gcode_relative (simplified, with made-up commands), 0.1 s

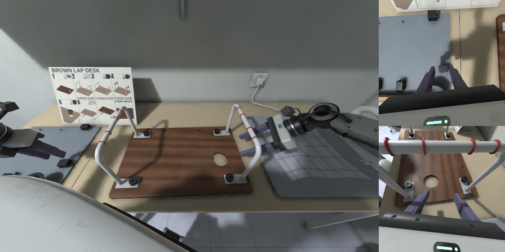R 530 -58 72, -10 66 -74, 99 15 0, 80. L 197 617 79, 24 14 -96, 48 -88 0, 45. Base. Head 22 45. Camera 146 31 501, 66 27 -70, 38 -93 0

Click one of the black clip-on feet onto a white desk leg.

T2 G91 G1 X-0.2 Y0.6 Z0.0 A0.0 B0.0 C4.0 S45.1
